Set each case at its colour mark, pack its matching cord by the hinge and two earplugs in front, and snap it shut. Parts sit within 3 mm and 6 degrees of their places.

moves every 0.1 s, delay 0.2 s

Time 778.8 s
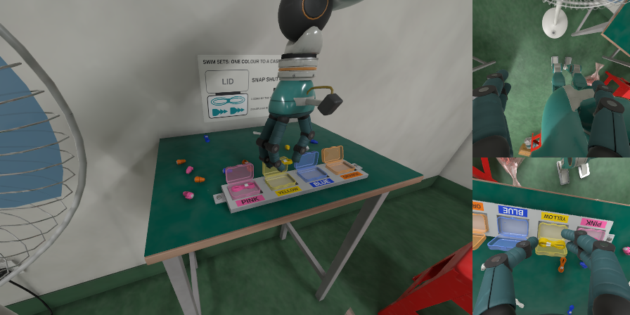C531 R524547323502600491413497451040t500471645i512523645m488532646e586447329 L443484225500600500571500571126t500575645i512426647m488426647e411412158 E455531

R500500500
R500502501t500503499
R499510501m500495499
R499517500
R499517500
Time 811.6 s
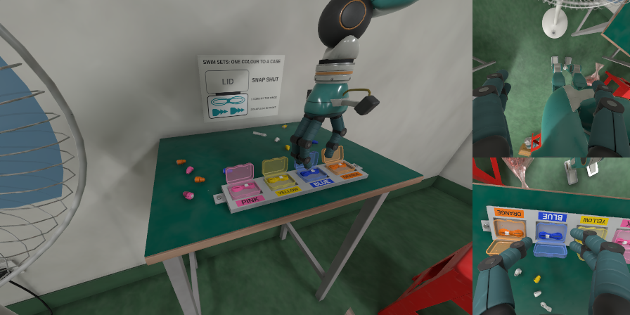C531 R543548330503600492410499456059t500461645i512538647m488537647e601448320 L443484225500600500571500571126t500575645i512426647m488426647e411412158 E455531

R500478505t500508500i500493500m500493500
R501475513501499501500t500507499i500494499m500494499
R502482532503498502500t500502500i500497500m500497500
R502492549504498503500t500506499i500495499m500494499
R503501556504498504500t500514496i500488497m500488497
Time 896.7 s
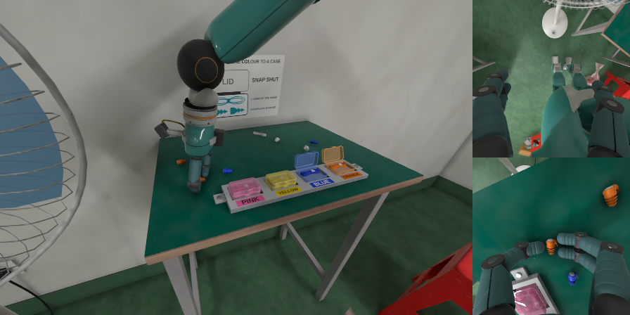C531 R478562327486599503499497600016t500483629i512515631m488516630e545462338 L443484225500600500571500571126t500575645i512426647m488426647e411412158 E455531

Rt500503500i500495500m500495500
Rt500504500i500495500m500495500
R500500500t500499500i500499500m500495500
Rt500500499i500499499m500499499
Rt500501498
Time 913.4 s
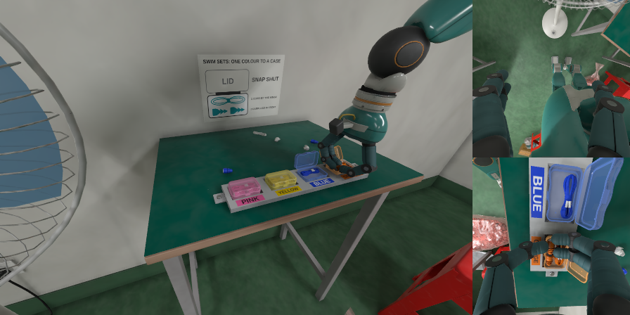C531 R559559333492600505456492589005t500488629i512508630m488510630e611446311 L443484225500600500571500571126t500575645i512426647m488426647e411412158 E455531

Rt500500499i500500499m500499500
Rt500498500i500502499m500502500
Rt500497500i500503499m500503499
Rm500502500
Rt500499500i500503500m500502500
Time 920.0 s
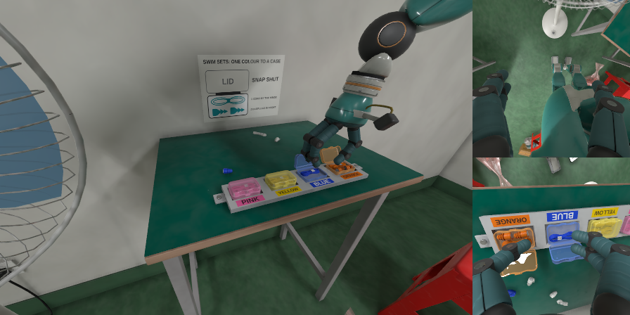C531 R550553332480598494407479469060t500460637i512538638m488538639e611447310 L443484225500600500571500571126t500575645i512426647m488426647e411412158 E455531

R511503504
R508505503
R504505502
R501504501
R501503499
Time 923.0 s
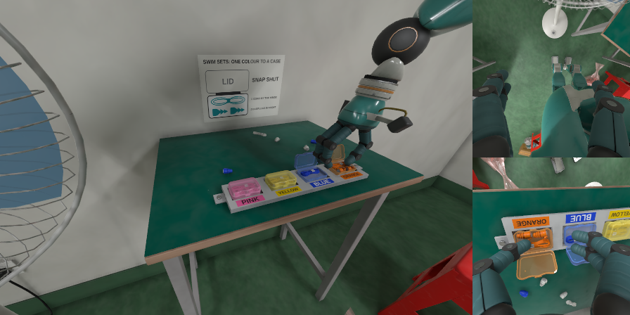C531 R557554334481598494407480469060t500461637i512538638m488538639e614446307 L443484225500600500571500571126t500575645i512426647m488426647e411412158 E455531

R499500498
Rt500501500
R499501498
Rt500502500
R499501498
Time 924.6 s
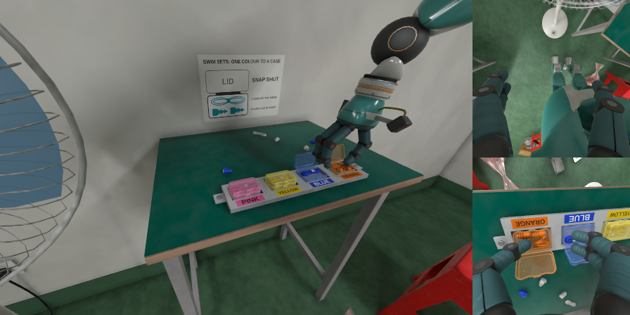C531 R557554334481598494407480469059t500461638i512538638m488538639e613446307 L443484225500600500571500571126t500575645i512426647m488426647e411412158 E455531

R500501502
hold
R499500501t500499500
R499500501
hold
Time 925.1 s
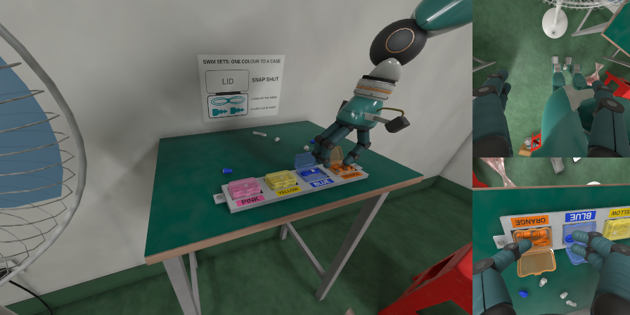C531 R557555334480598494407480469059t500462638i512538638m488538639e613446308 L443484225500600500571500571126t500575645i512426647m488426647e411412158 E455531

hold
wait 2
R500499501
R499497501
R498495501
R496494500
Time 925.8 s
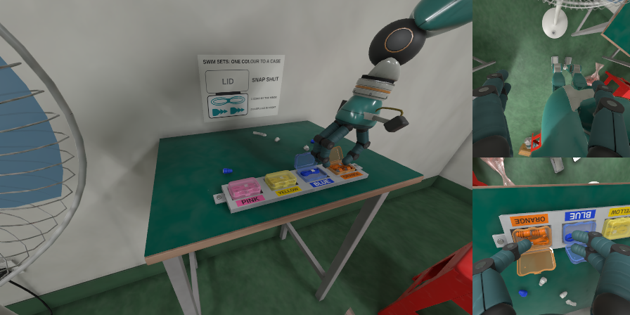C531 R556555335480598494407479469060t500461638i512538638m488538639e613446308 L443484225500600500571500571126t500575645i512426647m488426647e411412158 E455531

R494493499
R492494498
R491496498
R493498499
hold
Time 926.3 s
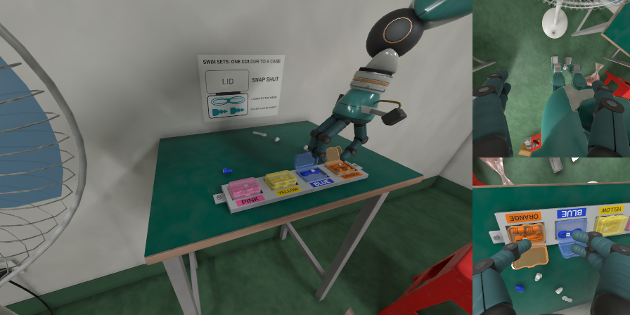C531 R554551334480598494407480469060t500461638i512538638m488538639e613446308 L443484225500600500571500571126t500575645i512426647m488426647e411412158 E455531

hold
hold
R498504498
R496507497
R497508498
R499507499
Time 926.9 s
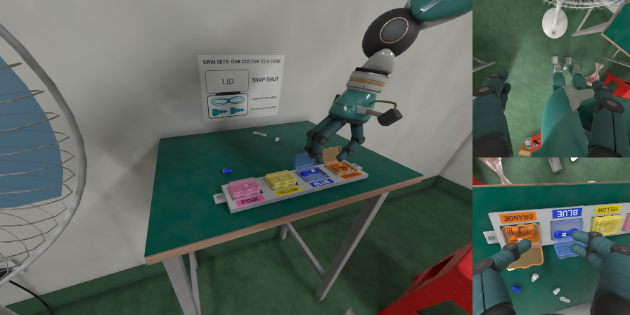C531 R551552334480598494407479469060t500461638i512538638m488538639e612446309 L443484225500600500571500571126t500575645i512426647m488426647e411412158 E455531

R499505499
R500503499
hold
R500501499
R500500498
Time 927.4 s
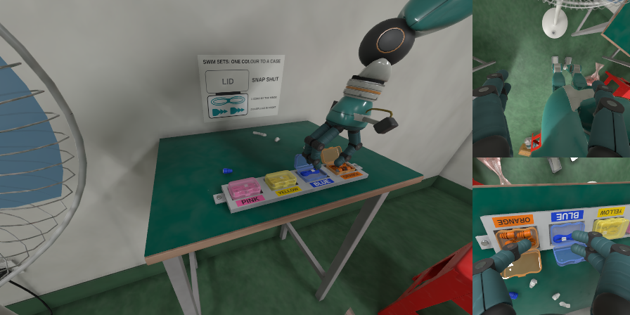C531 R551555333480598494407480469060t500461638i512538638m488538639e610447311 L443484225500600500571500571126t500575645i512426647m488426647e411412158 E455531

R500500498
R500500499
R500500499
R499500498
hold
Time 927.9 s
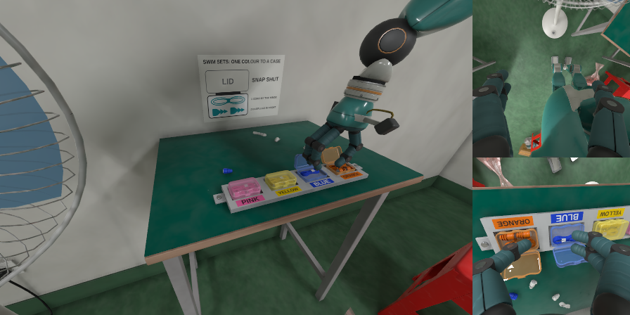C531 R551555332480598494407480469060t500461638i512538638m488538639e610447311 L443484225500600500571500571126t500575645i512426647m488426647e411412158 E455531

hold
hold
R500501499
R499501499
hold
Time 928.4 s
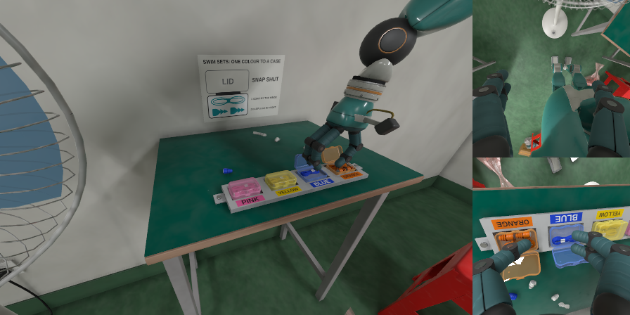C531 R551555332481598494407480469060t500461638i512538638m488538639e610447311 L443484225500600500571500571126t500575645i512426647m488426647e411412158 E455531

hold
R499500499
hold
R499500499
hold
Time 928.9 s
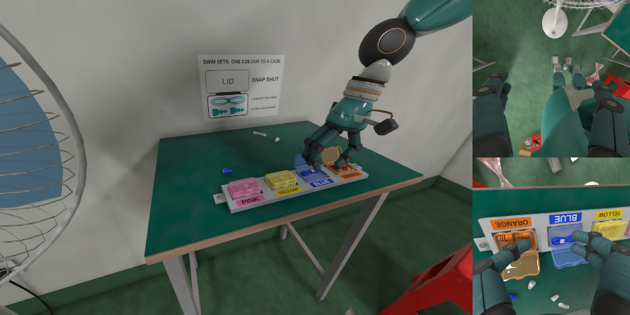C531 R550555332481598494407480469060t500460638i512538638m488538639e610447311 L443484225500600500571500571126t500575645i512426647m488426647e411412158 E455531

R499500499t500501500
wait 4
R500500499
Rt500502499
R501499499
R501499498
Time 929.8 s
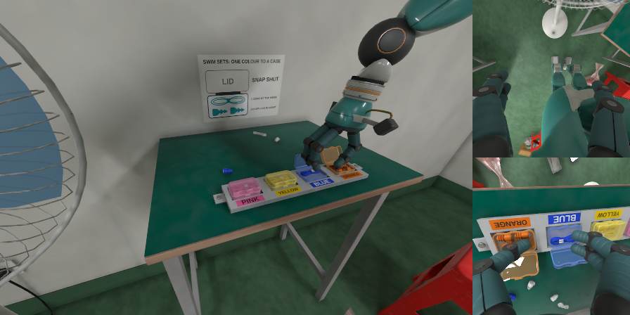C531 R550555332481598494407480469060t500460638i512538638m488538639e610447311 L443484225500600500571500571126t500575645i512426647m488426647e411412158 E455531

hold
R500500500
Rt500500501
R500500501t500499501
hold
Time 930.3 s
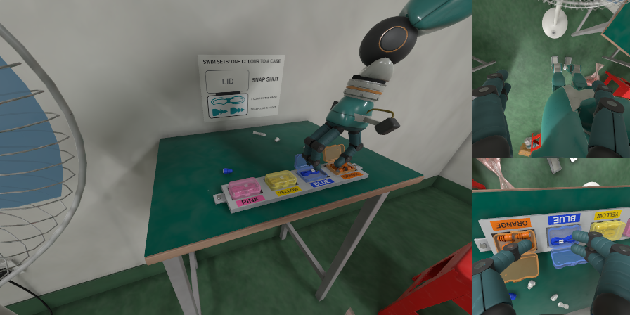C531 R550554331481598494407480469059t500462637i512538638m488538639e610446311 L443484225500600500571500571126t500575645i512426647m488426647e411412158 E455531

R500500501
R500499502
R500499502
R500498503
R501496503
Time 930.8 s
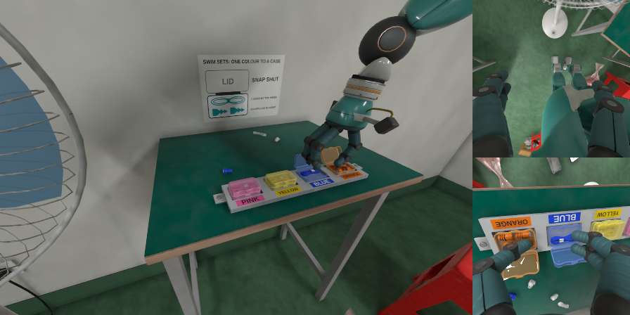C531 R550554332481598494407480469059t500461638i512538638m488538639e610446311 L443484225500600500571500571126t500575645i512426647m488426647e411412158 E455531

R503493504
R505493504
R505494503
R503497502
R501499501
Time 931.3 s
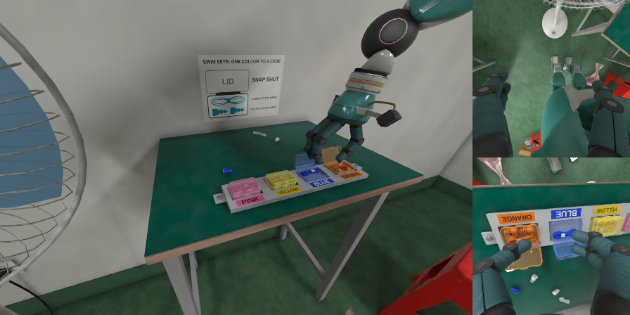C531 R552551334480598494407479469060t500461638i512538638m488538639e612446309 L443484225500600500571500571126t500575645i512426647m488426647e411412158 E455531

hold
hold
R500493500t500505495i500492492m500492492
R500485500500502500500t500512492i500488492m500488492
R502480501500509498500i500489494m500489494e511500486
R503480503501517497500i500491498m500491498
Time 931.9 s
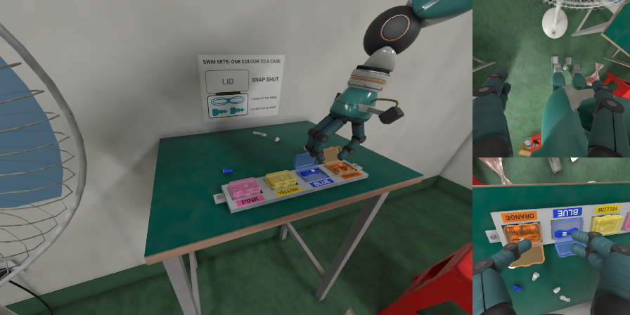C531 R552550334480598494407479469056t500463637i512536637m488536637e613446308 L443484225500600500571500571126t500575645i512426647m488426647e411412158 E455531

R505485504501530494500t500503499
R508491506500540492500t500502500i500495500m500494500
R508496507499545491500t500503500i500495500m500495500
R508498508498546492500t500504500i500501500m500500499
R508499508496546492500t500507499i500499499m500499499
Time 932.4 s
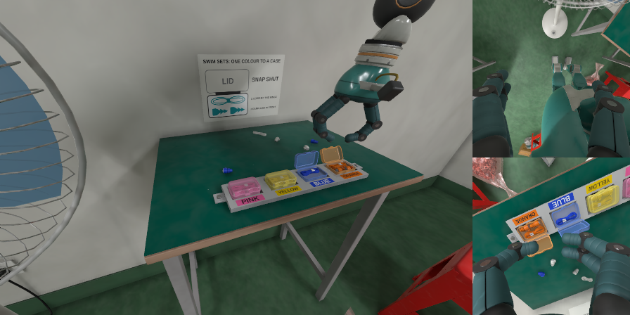C531 R555541336488599501401488510031t500474629i512522631m488522631e616444303 L443484225500600500571500571126t500575645i512426647m488426647e411412158 E455531

R509500508495546493500t500503500i500498500m500499500
R509503508494546494500t500501499i500497499m500498499
R508506508494543495500t500504497i500494498m500494498
R506514506495531497500t500501500i500499500m500499500
R504519503497517498500t500504499i500497499m500497499
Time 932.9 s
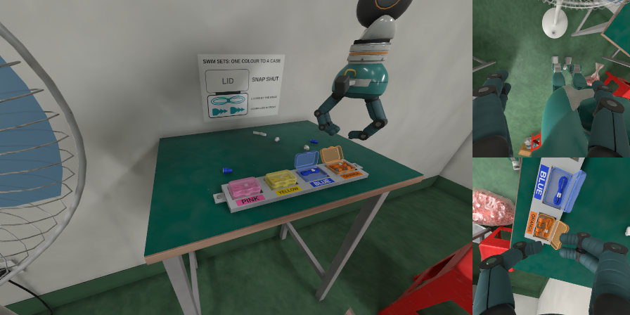C531 R559541340501600498435502576023t500479629i512519630m488519630e612444308 L443484225500600500571500571126t500575645i512426647m488426647e411412158 E455531

R502514501499507499500t500499502i500502502m500502502
Ri500502501m500502501
hold
hold
R496503510
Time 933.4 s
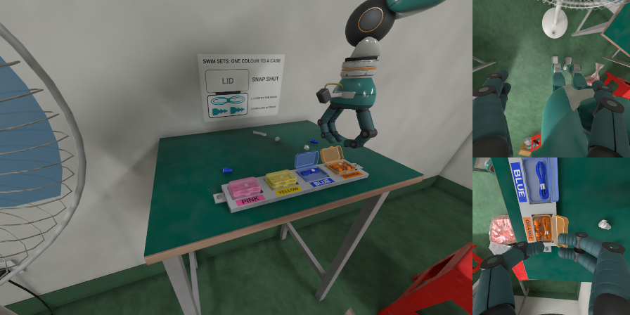C531 R562547342504599490470510595019t500481629i512517630m488517630e609445312 L443484225500600500571500571126t500575645i512426647m488426647e411412158 E455531

R493506520
R494511517
R497514508
R500515502
R501514499
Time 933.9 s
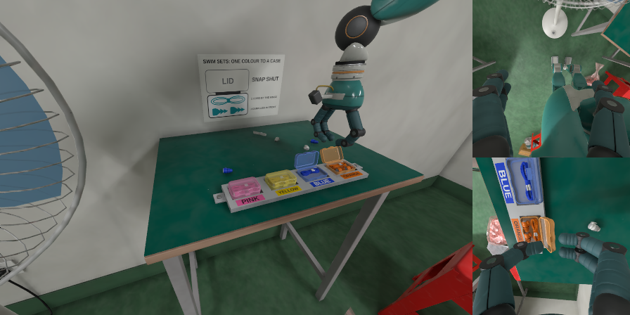C531 R559549347503599490470510595021t500481629i512518630m488518630e605447316 L443484225500600500571500571126t500575645i512426647m488426647e411412158 E455531

R501511497
R501508496
R501504496
R501502495
R502500495
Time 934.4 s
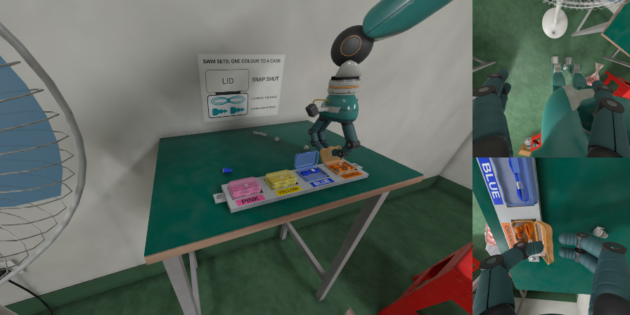C531 R560556347504599491470510595021t500481629i512518630m488518630e602449319 L443484225500600500571500571126t500575645i512426647m488426647e411412158 E455531

R502500496
R501499497
R501499497
R501497497
R501496496
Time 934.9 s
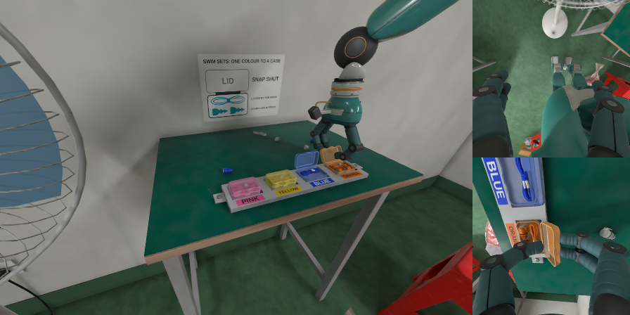C531 R560557345504600491470510595021t500481629i512518630m488518630e603449318 L443484225500600500571500571126t500575645i512426647m488426647e411412158 E455531

R501495496
R502494496
R502492493
R503492490
R504493486
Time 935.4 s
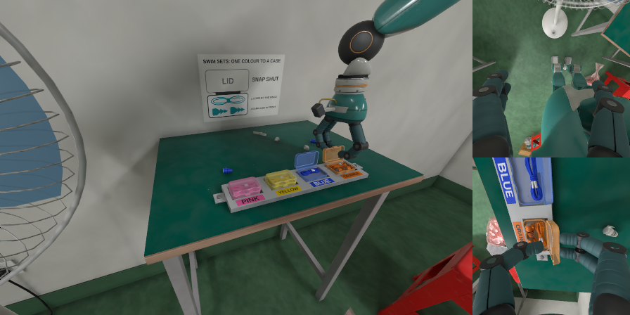C531 R561554343504600491470510595021t500481629i512518630m488518630e605447316 L443484225500600500571500571126t500575645i512426647m488426647e411412158 E455531

R505496484
R505499484e510500490
R505503485
R504504488499499501500
R504506489
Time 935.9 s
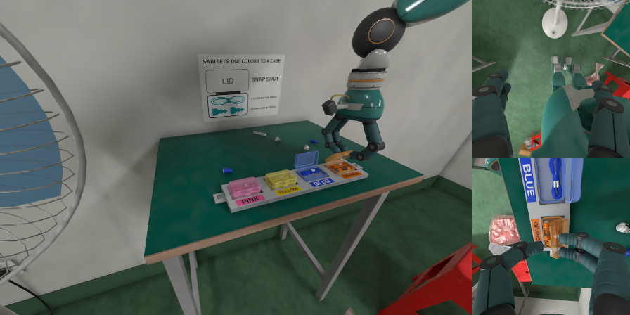C531 R563552335504599491470510595021t500481629i512518630m488518630e610446311 L443484225500600500571500571126t500575645i512426647m488426647e411412158 E455531

R502505493500500500500
R501505496
R501504498
R501503499
R500502500
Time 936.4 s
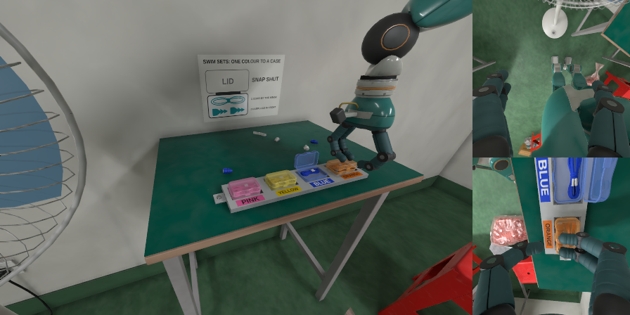C531 R565554331503599490470510595021t500481629i512518630m488518630e611446310 L443484225500600500571500571126t500575645i512426647m488426647e411412158 E455531

R500502500
R500502500
R500502500
R500502500
R500502500
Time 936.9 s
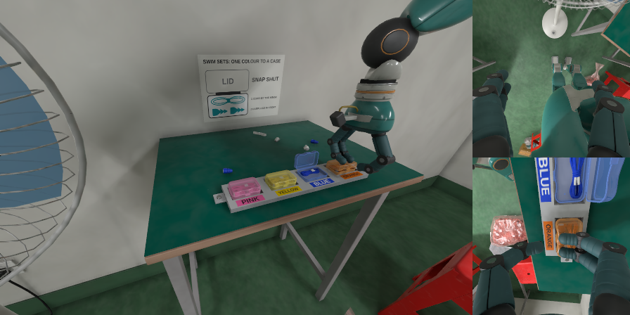C531 R565556330503599490470510595021t500481629i512518630m488518630e611446310 L443484225500600500571500571126t500575645i512426647m488426647e411412158 E455531

R500503500i500501501
R500504500
R500505499m500501501
R501506498i500502502m500502502
R501506498i500503503
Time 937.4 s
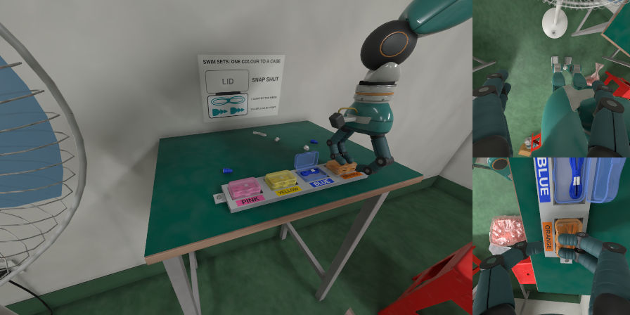C531 R565556331503600491470510595020t500480630i512517629m488517629e610446311 L443484225500600500571500571126t500575645i512426647m488426647e411412158 E455531

R501507498m500503503
Ri500504504
R501507498m500504504
Ri500505505
Rm500505505
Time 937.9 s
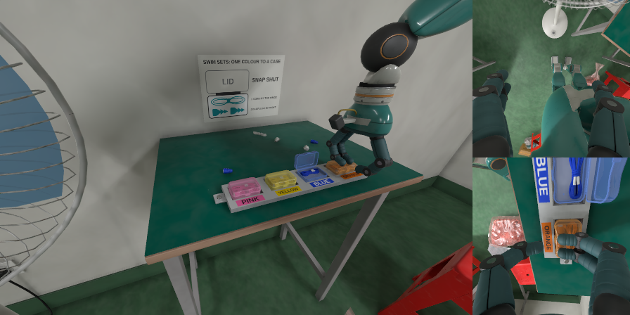C531 R565557331503600491470509595019t500480630i512516628m488517629e610446311 L443484225500600500571500571126t500575645i512426647m488426647e411412159 E455531

R501505498i500506506
R501504498
R501503497i500506506m500505505
R501502497i500506505m500505504
R501502497
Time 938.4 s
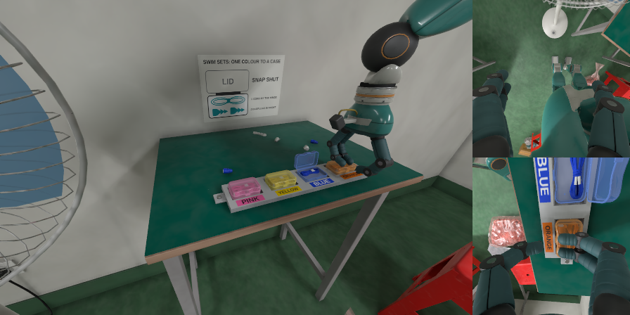C531 R565557331503600492470509595020t500480630i512517630m488517630e610446311 L443484225500600500571500571126t500575645i512426647m488426647e411412159 E455531

R501502497
R501501497
R501500498i500503502
R501500498m500501501
R501498498i500501500m500500499
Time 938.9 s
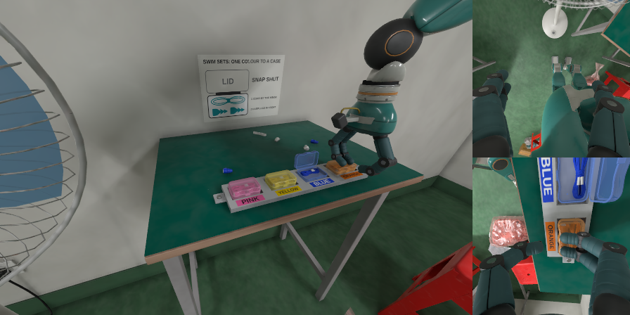C531 R565556330503600491470509595023t500480630i512520633m488521633e611446310 L443484225500600500571500571126t500575645i512426647m488426647e411412159 E455531

R500495499m500499499
R500490500i500498498m500498498
R500485502500501500500i500497498m500498498
R499484513501508501500i500497498m500498498
R498485527501515503500
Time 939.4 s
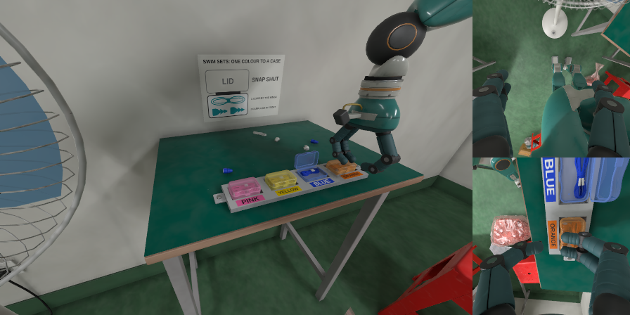C531 R566553329503599490470510595024t500480630i512522633m488521632e612445308 L443484225500600500571500571126t500575645i512426647m488426647e411412158 E455531

R496491542502522504500
R495497551504527504500
R495502554505530504500
R496504554505530504500
R496508554506530504500
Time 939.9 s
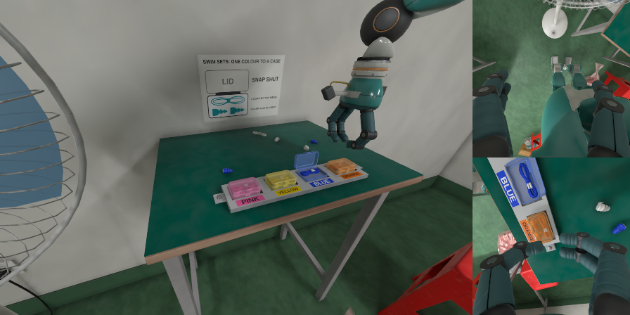C531 R564547342496600493494507600022t500480630i512519631m488519630e612445309 L443484225500600500571500571126t500575645i512426647m488426647e411412158 E455531

R495512551507528503500
R496516540505522502500
R497517527504515501500
R499512514503508500500
hold
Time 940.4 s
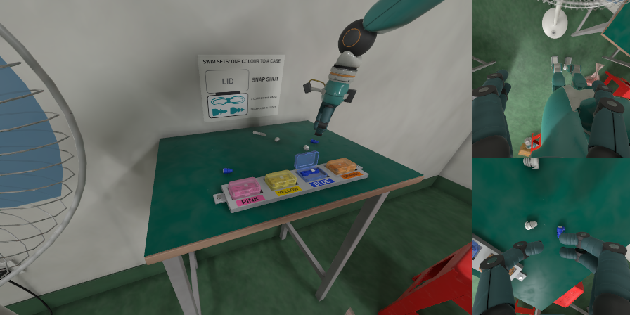C531 R561551371489599506546499589022t500480630i512519631m488519630e601449320 L443484225500600500571500571126t500575645i512426647m488426647e411412158 E455531

hold
hold
R501509499
R501517499499500500500
R501516499e491504506
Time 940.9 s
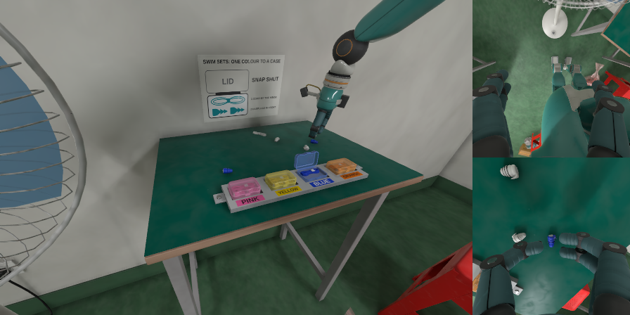C531 R561555376490599510555497583022t500480630i512519631m488519630e599451322 L443484225500600500571500571126t500575645i512426647m488426647e411412158 E455531

R501510499e494501504
hold
R500501500
hold
hold
